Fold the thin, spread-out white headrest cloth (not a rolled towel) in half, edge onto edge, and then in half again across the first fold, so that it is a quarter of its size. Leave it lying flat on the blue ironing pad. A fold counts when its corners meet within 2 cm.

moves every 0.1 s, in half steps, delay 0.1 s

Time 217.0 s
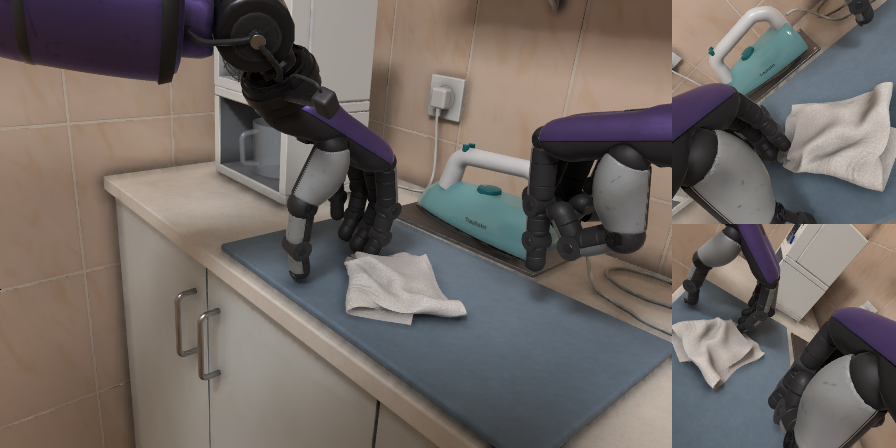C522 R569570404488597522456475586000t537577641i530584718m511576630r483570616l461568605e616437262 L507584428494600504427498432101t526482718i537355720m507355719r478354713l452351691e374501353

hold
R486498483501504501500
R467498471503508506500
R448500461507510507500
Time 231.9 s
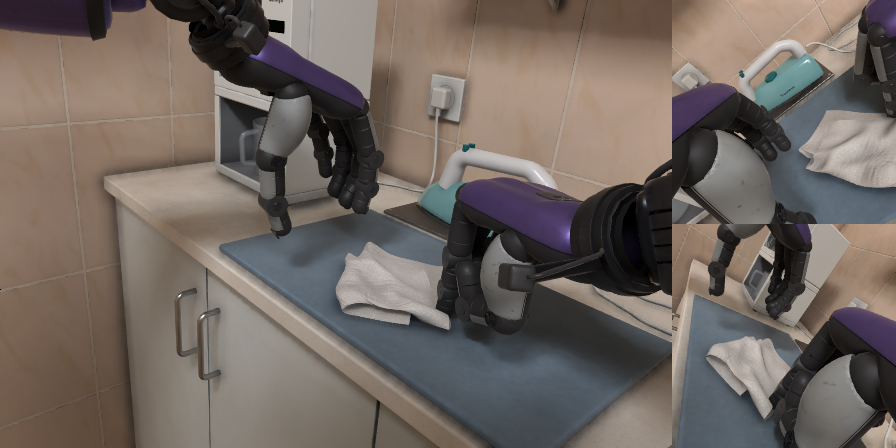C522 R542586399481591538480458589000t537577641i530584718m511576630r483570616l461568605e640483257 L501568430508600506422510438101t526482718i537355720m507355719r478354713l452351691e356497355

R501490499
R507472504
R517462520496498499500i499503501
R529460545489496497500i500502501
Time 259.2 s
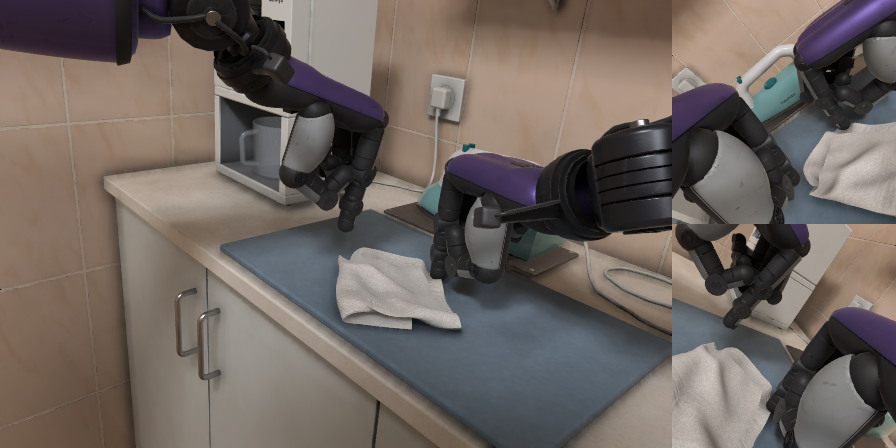C522 R544586426481591538480459589000t537577641i532574714m511576630r483570616l461568605e631482277 L509573433512599509423515437000t536423640i530418717m511424630r482430616l461432605e363500354

L500498503497494500500
L503498514493486502500
Ri500497499 L505496527486480503500
L505496535485474504500
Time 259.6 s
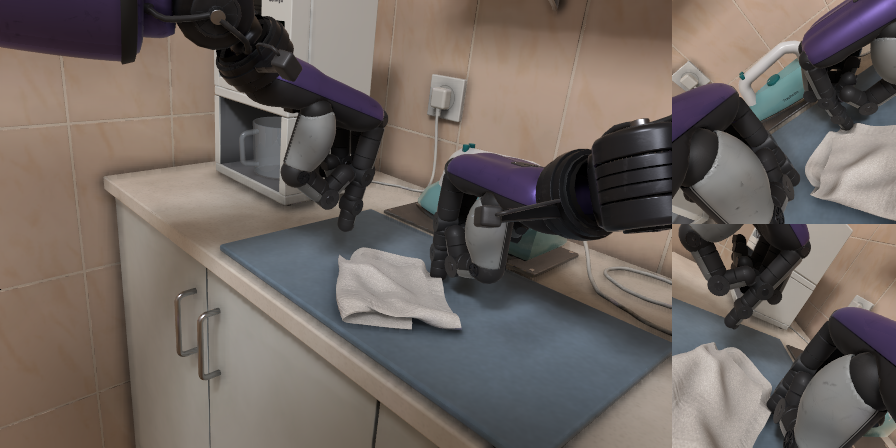C522 R544586426481591537480459589000t537577641i532575714m511576630r483570616l461568605e631481277 L509573435511599507427513433000t536423640i530418717m511424630r482430616l461432605e365499354

R500500497i501496498 L508496538483470503500
L506496537486470503500
Ri500496498 L505496535489472503500
Ri500497499 L505496530492474503500
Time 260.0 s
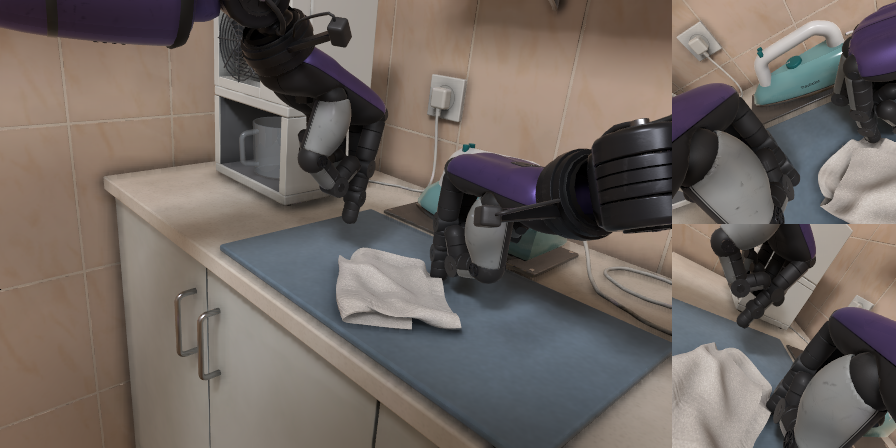C522 R544586426481591537480459589000t537577641i532573713m511576630r483570616l461568605e631481277 L511573443508599492441499419000t536423640i530418717m511424630r482430616l461432605e382499350

Ri500496499 L502496524494476503500
L500498514497482503500
L496498504500490503500
Ri500498499
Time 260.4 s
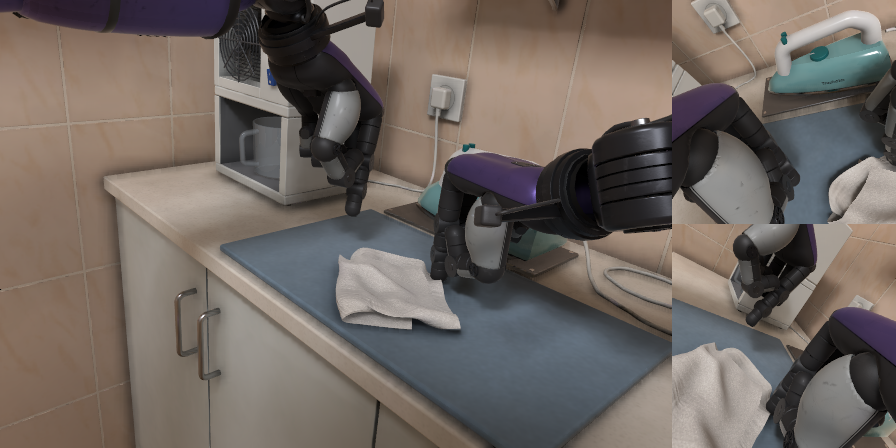C522 R544586426481591537480459589000t537577641i532572713m511576630r483570616l461568605e631481277 L512572448509598484455489411000t536423640i530418717m511424630r482430616l461432605e400500344

hold
R500500497i500499499 L494498492506498500500
Ri500501500
hold
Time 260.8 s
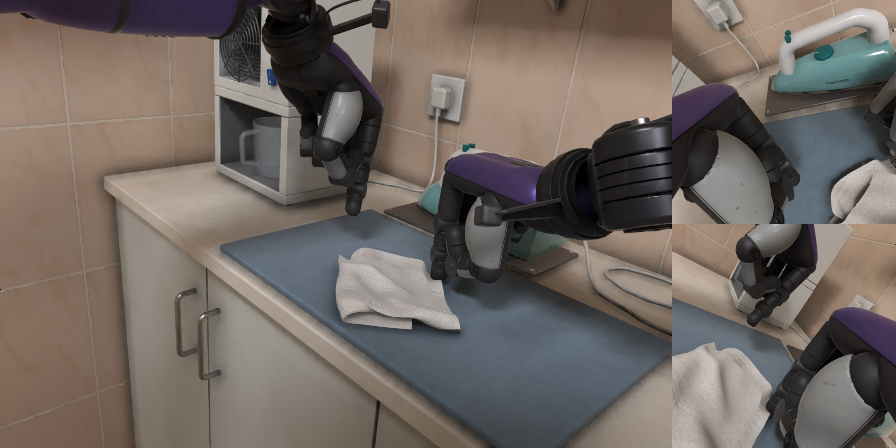C522 R544586426481591537480459589000t537577641i532572713m511576630r483570616l461568605e631481277 L512573449508599485457490410000t536423640i530418717m511424630r482430616l461432605e401500343

Ri500501500
hold
R500498497
Ri500499500 L496496493500500500500
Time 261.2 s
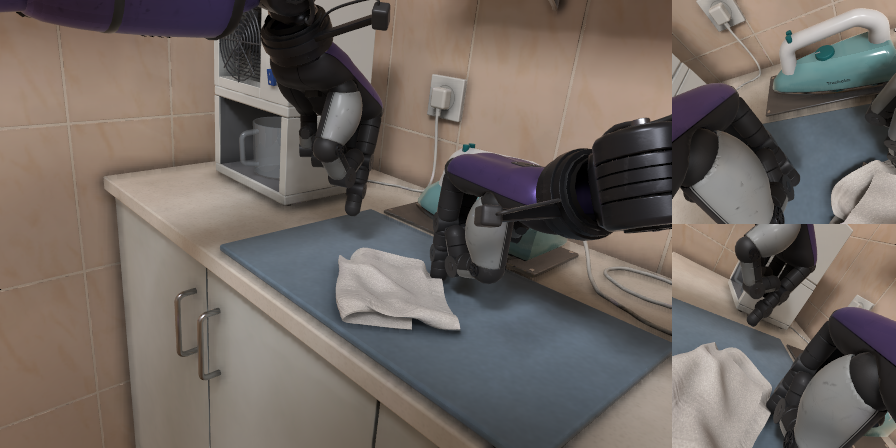C522 R544586425481591537480459589000t537577641i532574713m511576630r483570616l461568605e631481277 L512573449508599486457491410000t536423640i530418717m511424630r482430616l461432605e400499344

hold
R501500499i500498499
hold
hold
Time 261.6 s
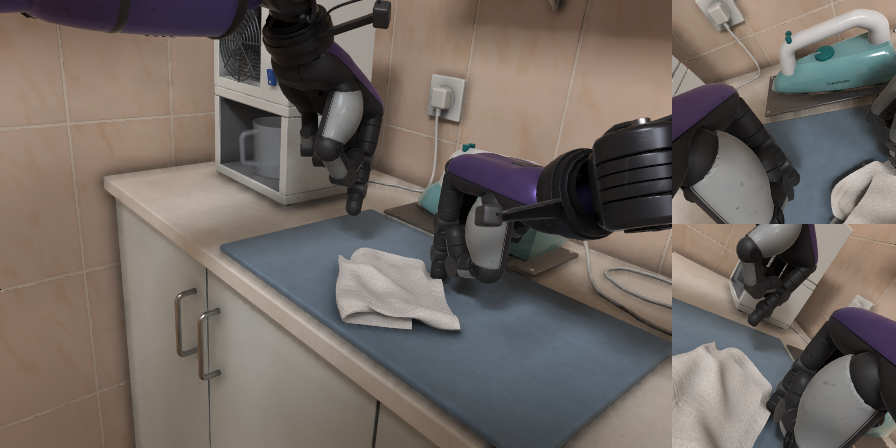C522 R544586425481591537480459589000t537577641i532573713m511576630r483570616l461568605e631481277 L512572449508599485457490410000t536423640i530418717m511424630r482430616l461432605e402500343

hold
R500500497i500498499
R494500497i500497499
R490500499
R487500499i500497499
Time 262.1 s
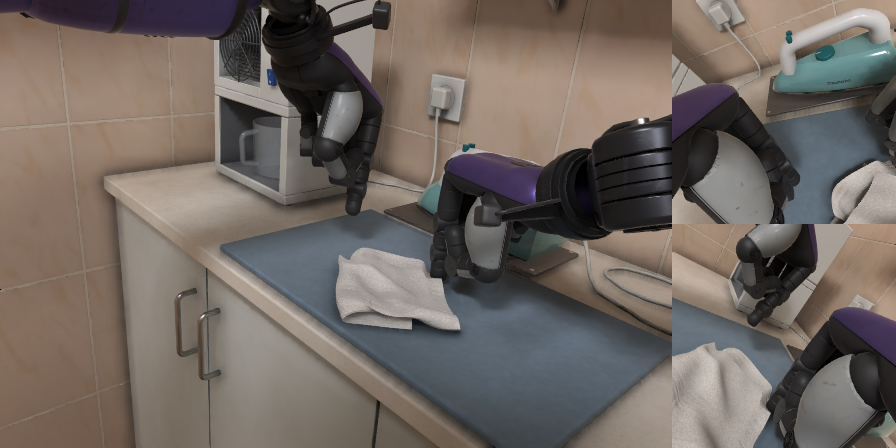C522 R544586426481591537480459589000t537577641i532572713m511576630r483570616l461568605e631481277 L512572449508599485457490410000t536423640i530418717m511424630r482430616l461432605e401500343

R486500500i500498499
R486500500
R489500500i499500500
Ri500501501
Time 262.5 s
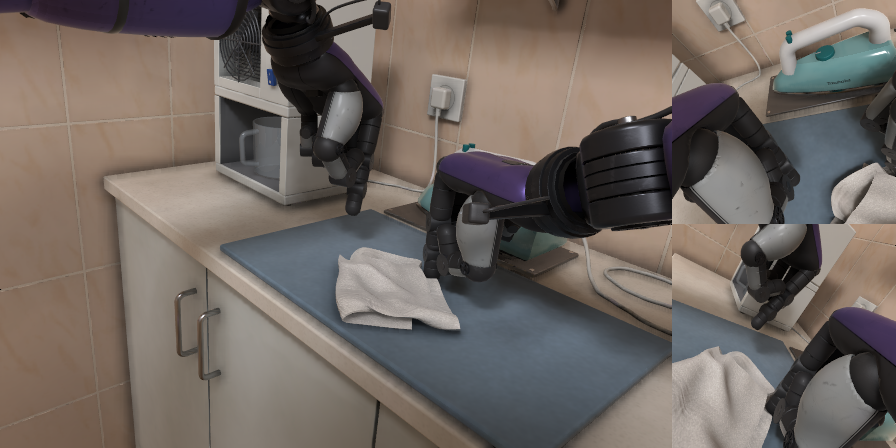C522 R541586426481591537480460589000t537577641i533570712m511576630r483570616l461568605e630481279 L512572449508599486457490410000t536423640i530418717m511424630r482430616l461432605e401500343

R497500497i499502501
R500500497
Ri499502500
Ri499502501
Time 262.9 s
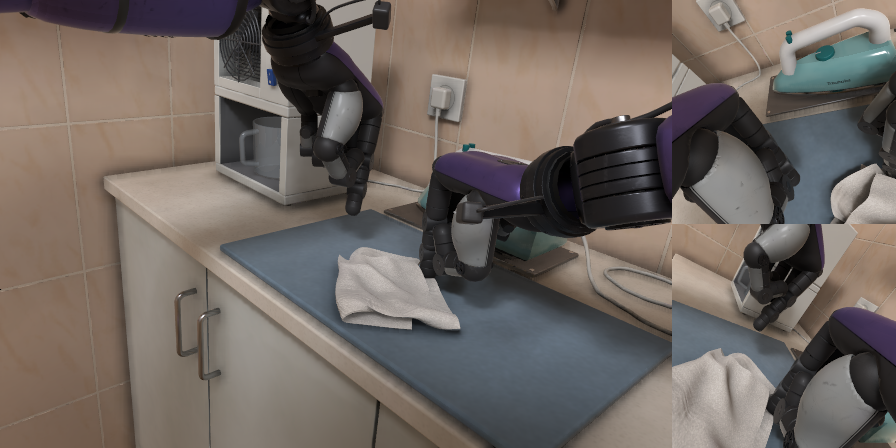C522 R540586426481591537480460589000t537577641i532571713m511576630r483570616l461568605e630481279 L512572449508599485457490410000t536423640i530418717m511424630r482430616l461432605e401500343

R503500497i499502501
R510500498
R517500503i499502501
R521500507
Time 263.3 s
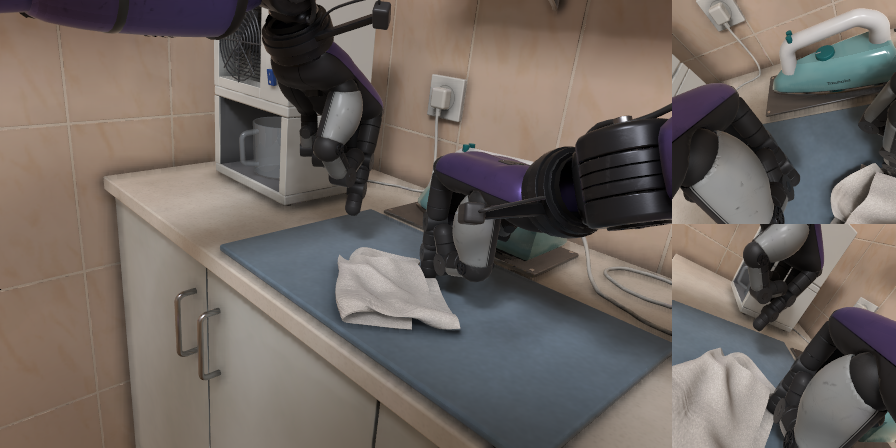C522 R541586426481591537480460589000t537577641i532573714m511576630r483570616l461568605e630481279 L512572449508599485457490410000t536423640i530418717m511424630r482430616l461432605e401500343

R521500510
R517500514i499501500
R513500518i499502500
R510500521i499503501
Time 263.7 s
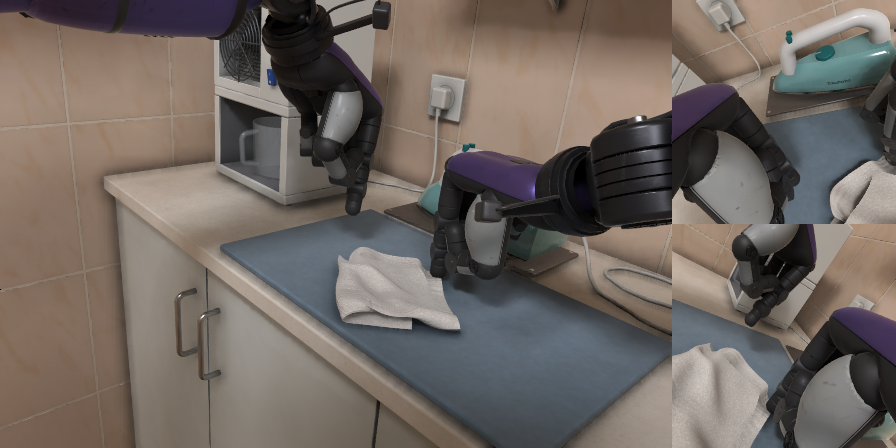C522 R545586428481591537480460589000t537577641i532574714m511576630r483570616l461568605e630481278 L512572449508599486457490410000t536423640i530418717m511424630r482430616l461432605e401500343

R509500522
R505500521
R503498517
R500498508i499502501
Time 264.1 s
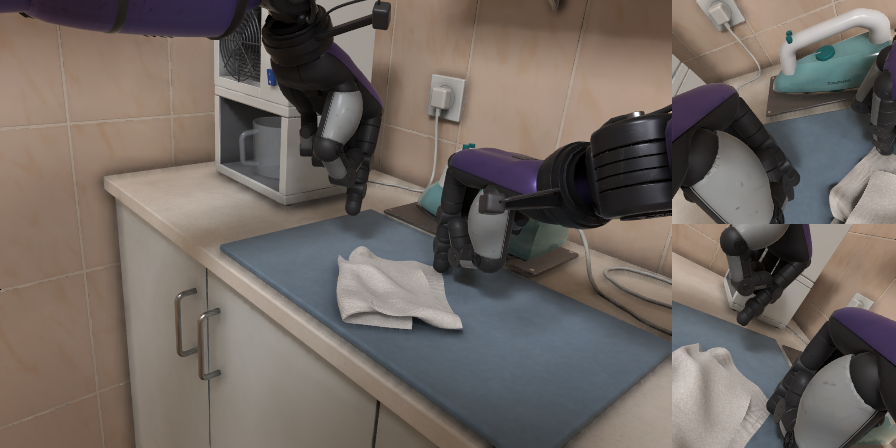C522 R546586433481591536480460589000t537577641i532574714m511576630r483570616l461568605e628480282 L512572449508599486457490410000t536423640i530418717m511424630r482430616l461432605e401500343

hold
Ri500501500
Ri500499499
Ri500498499 L497496492503502500500
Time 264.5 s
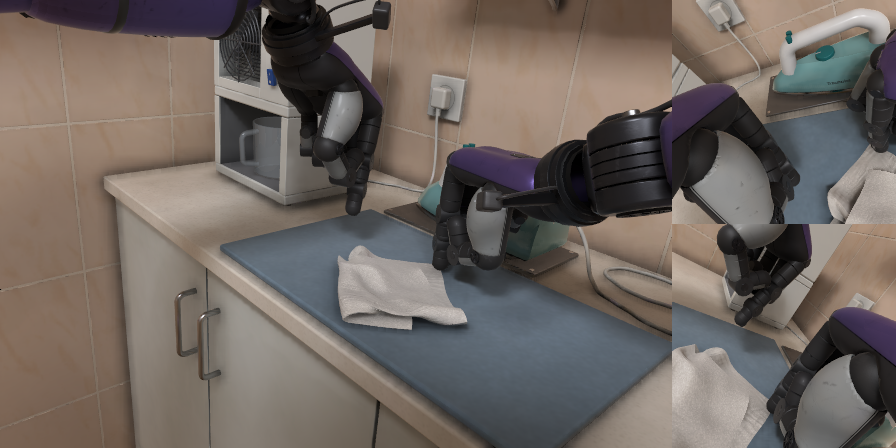C522 R546586434481591537480460589000t537577641i532575714m511576630r483570616l461568605e627480282 L512572449508599485457490410000t536423640i530418717m511424630r482430616l461432605e401500343

R501496499i500496499 L501496490507504498500
R501494499i501495499 L503496486511506494500
R500492497 L505498483515508493500
R500488497i500499499 L510498481518514490500
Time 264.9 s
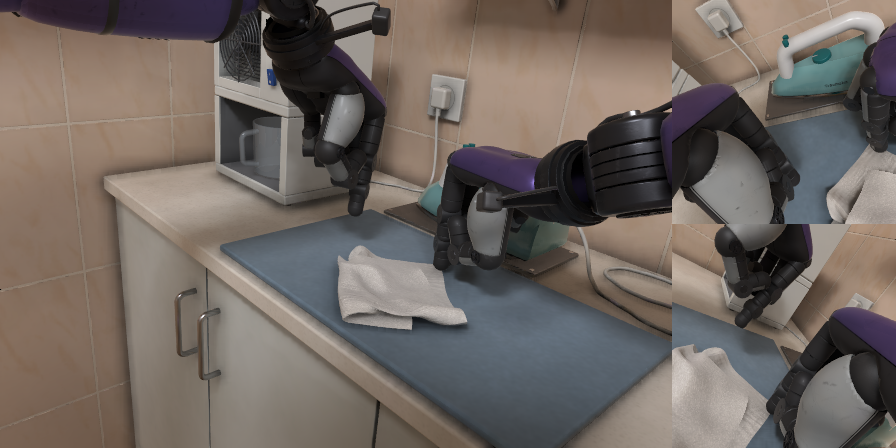C522 R547586434481591537480460589000t537577641i532574715m511576630r483570616l461568605e627480282 L513573449509599490455495411000t536423640i530418717m511424630r482430616l461432605e395499346

R501486499i499502501 L517500474521518487500
R503484497 L518504473521520487500
R500484497i500503501 L519508471520520486500e458552515
R506484497i499504501 L521508473520522486500e458572512
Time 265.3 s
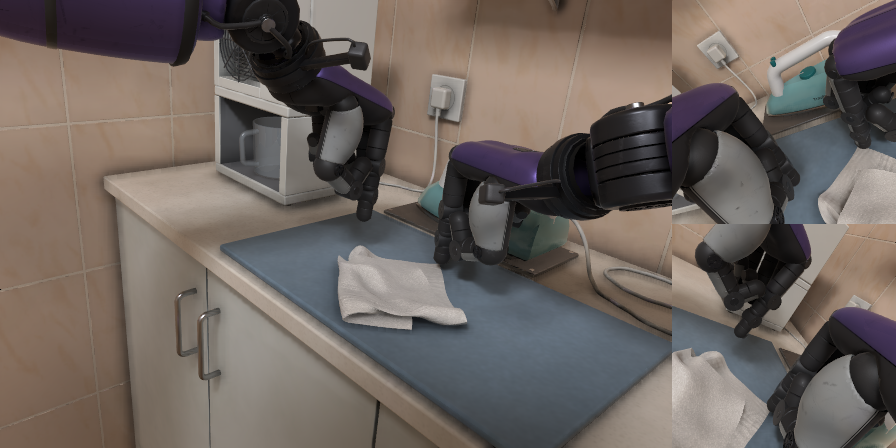C522 R547583434481591537480459589000t536576641i531578716m511576630r483570616l461568605e627478282 L516574446516599506445514418000t536423640i530418717m511424630r482430616l461432605e378498351

R507486496499500499500 L521510473520524483500
R508486497496498499500 L519510474517524483500
R513486498491496497500 L518512473517524483500e473546505
R520486497487494496500 L521516473515524481500
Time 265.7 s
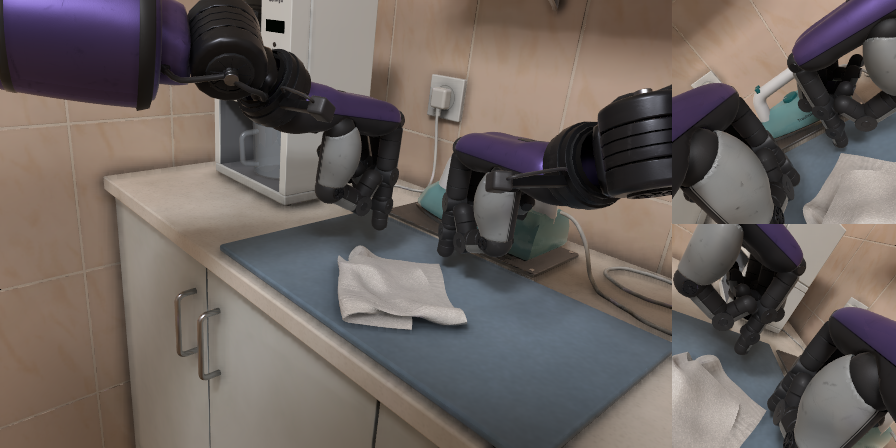C522 R548581434481591536480460590000t536576641i531579716m511576630r483570616l461568605e626474281 L522575441528594519434533432000t536423640i530418717m511424630r482430616l461432605e367507354

R525480500484492493500 L525524471512522484500
R530474504483494495500 L528536474508514489500
R530468507484496493500 L531540477
R524472507487496493500 L524536481500502497500
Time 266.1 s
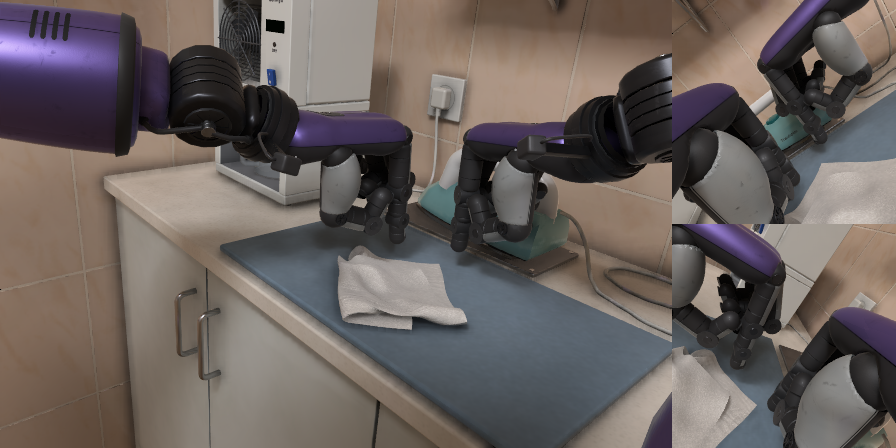C522 R553578434481595526474469592000t536576641i531579716m511576630r483570616l461568605e615456285 L528579437540588523429546447000t536423640i530418717m511424630r482430616l461432605e362516355

R514480505 L514522488
R506490500 L501510496
L500504494
R500498497499502496500
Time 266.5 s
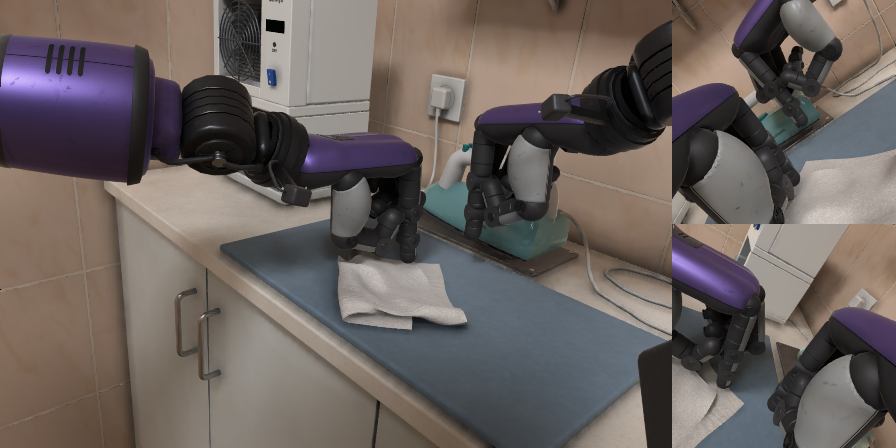C522 R557574435482596521471475592000t536576641i531579716m511576630r483570616l461568605e605445288 L532585436541588523429547448000t536423640i530418717m511424630r482430616l461432605e365521354

R500498497
hold
hold
hold
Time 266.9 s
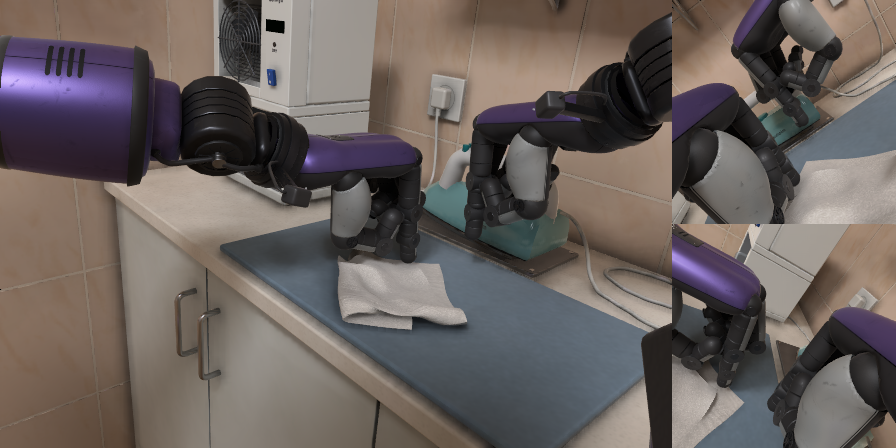C522 R557574435484597520472476593000t536576641i531579716m511576630r483570616l461568605e603443289 L532585436542588523429547447000t536423640i530418717m511424630r482430616l461432605e365521354

L498502493
L497502492
hold
hold
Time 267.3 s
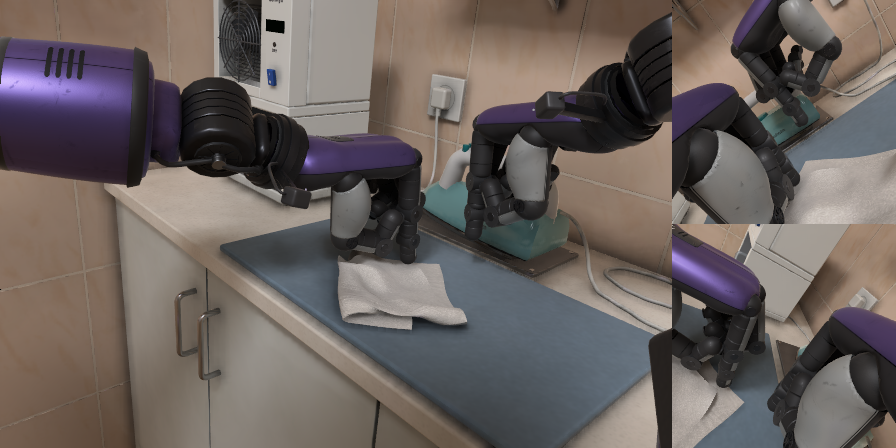C522 R557574435484597520472476593000t536576641i531579716m511576630r483570616l461568605e603443289 L532585435542588523429547448000t536423640i530418717m511424630r482430616l461432605e365522354

hold
L500502494
L501506496
hold
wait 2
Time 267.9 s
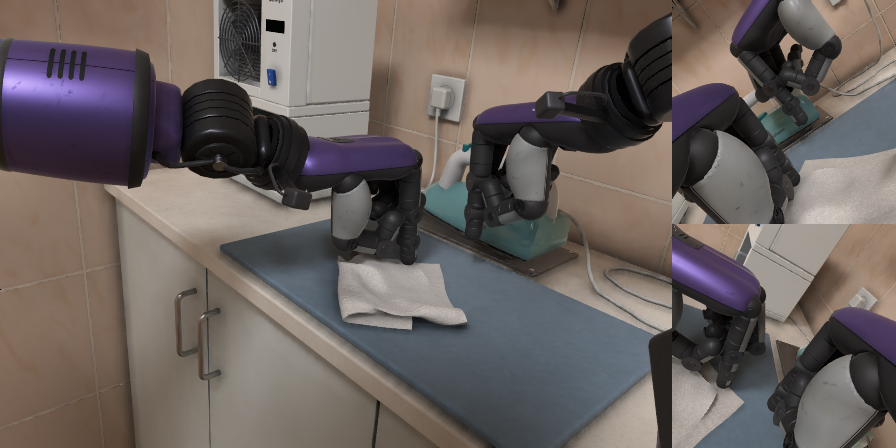C522 R557574435484597520472476593000t536576641i531579716m511576630r483570616l461568605e603443289 L532585436542588523429547448000t536423640i530418717m511424630r482430616l461432605e366522354

Li499497501
Li499496501
hold
hold
Li499495502
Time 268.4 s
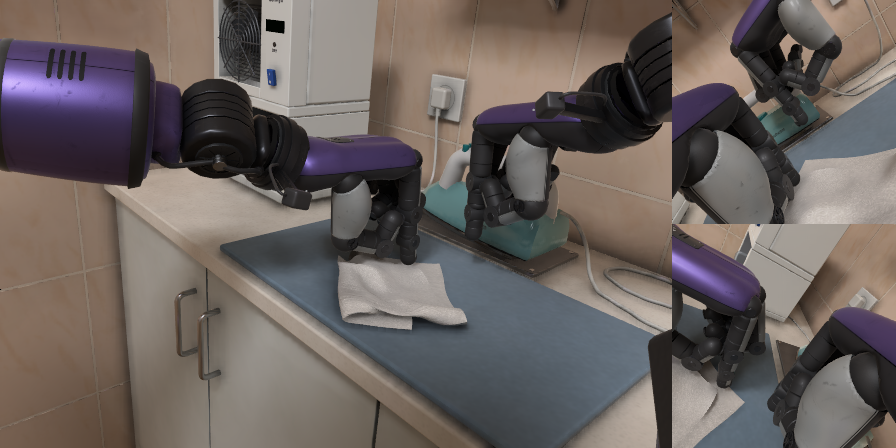C522 R557574435484597520472476593000t536576641i531579716m511576630r483570616l461568605e603443289 L532585436542588523429547448000t536423640i530418717m511424630r482430616l461432605e365522354

L498502493
L496502496
L493502499
L489502500
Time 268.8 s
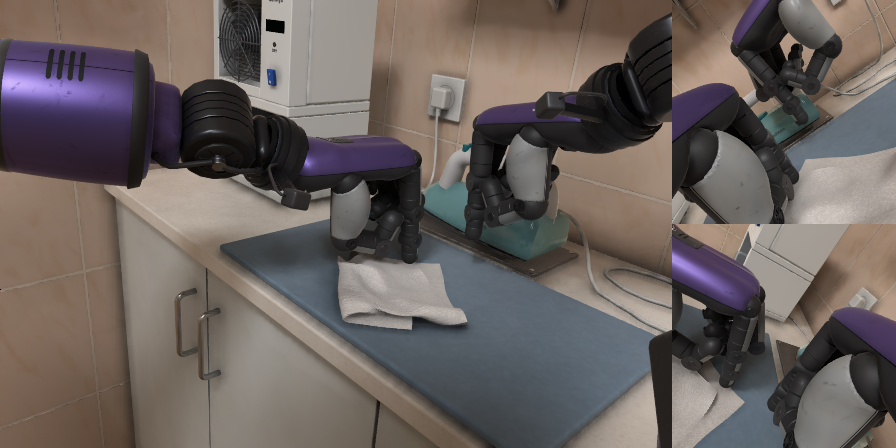C522 R557574435484597520472476593000t536576641i531579716m511576630r483570616l461568605e603443289 L532586436542588523429547448000t536423640i530413719m511424630r482430616l461432605e365522354

L486502497i500501500
L484502496
L487502496i500502499
Li500502500
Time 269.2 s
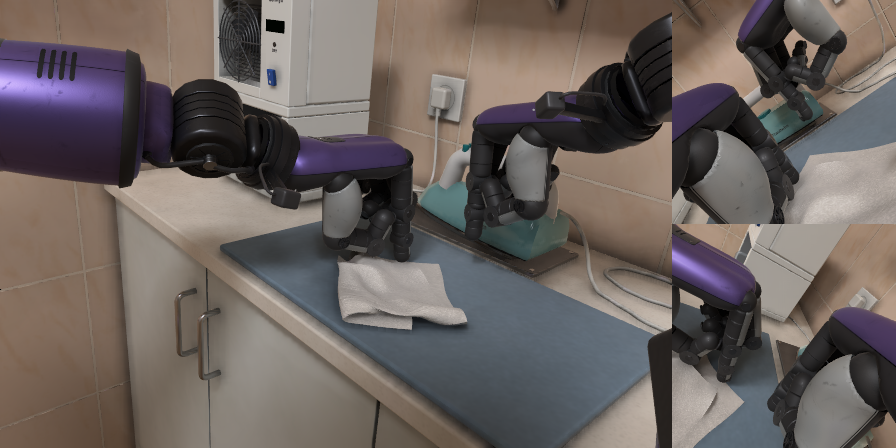C522 R557574435484597520472476593000t536576641i531579716m511576630r483570616l461568605e603443289 L529586437542588524429548448000t536423640i530415718m511424630r482430616l461432605e363522354

L497502492
hold
L500502492
L500498494500500500500
L501494493
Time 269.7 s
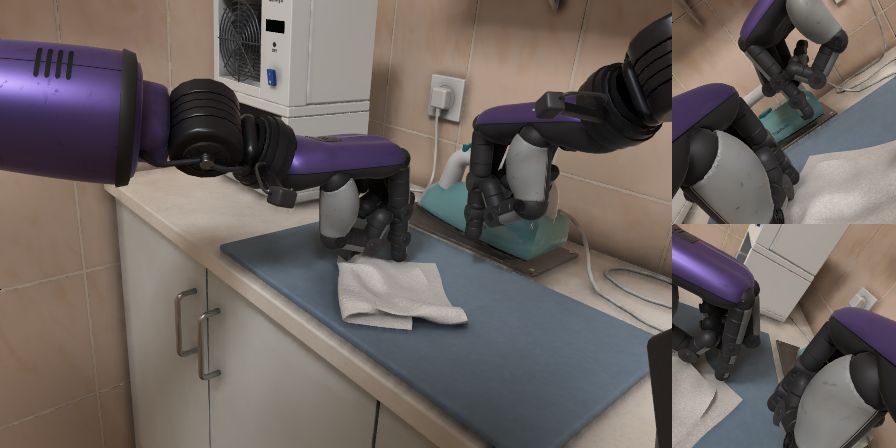C522 R557574435484597520472476593000t536576641i531579716m511576630r483570616l461568605e603443289 L529586437542588523429547447000t536423640i530415718m511424630r482430616l461432605e362522354

L505492489
L511494486
L515496484
L517502486
